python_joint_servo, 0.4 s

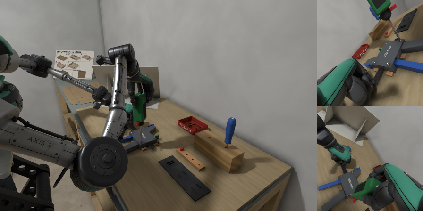R joints 52 24 -42 111 43 -92 21, 479 -25 233, 0 -2 -100, 83 56 -1, 36, tips 15 20 124, 21 71 125, 4 72 125, -13 71 121, -27 66 109. L joints 63 57 -90 102 42 -19 31, 513 134 42, 22 -17 -96, -75 60 -28, 0, tips 21 -44 81, 17 -48 124, 6 -43 74, -10 -40 66, -22 -38 59. Torso joints 339. Base. Camera 190 -629 508, 49 77 -40, 84 -53 0
right.servo_j([0.906, 0.411, -0.728, 1.931, 0.750, -1.613, 0.363])
right.gripper.move(0.036)
right.move_thumb(0.015, 0.020, 0.124)
right.move_index(0.021, 0.071, 0.125)
right.move_middle(0.004, 0.072, 0.125)
right.move_ring(-0.013, 0.071, 0.121)
right.move_little(-0.027, 0.066, 0.109)
left.servo_j([1.094, 1.001, -1.563, 1.785, 0.726, -0.335, 0.549])
left.gripper.move(0.000)
left.move_thumb(0.021, -0.044, 0.081)
left.move_index(0.017, -0.048, 0.124)
left.move_middle(0.006, -0.043, 0.074)
left.move_ring(-0.010, -0.040, 0.066)
left.move_little(-0.022, -0.038, 0.059)
torso.move(0.339)
base.move(0.000, 0.000, 0.000)

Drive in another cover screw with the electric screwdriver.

right.servo_j([0.901, 0.410, -0.735, 1.926, 0.739, -1.612, 0.372])
right.gripper.move(0.021)
right.move_thumb(0.025, 0.061, 0.108)
right.move_index(0.020, 0.050, 0.119)
right.move_middle(0.004, 0.058, 0.120)
right.move_ring(-0.012, 0.066, 0.120)
left.servo_j([1.094, 0.995, -1.569, 1.774, 0.730, -0.335, 0.545])
left.move_thumb(0.022, -0.044, 0.081)
left.move_index(0.016, -0.049, 0.124)
left.move_ring(-0.010, -0.039, 0.066)
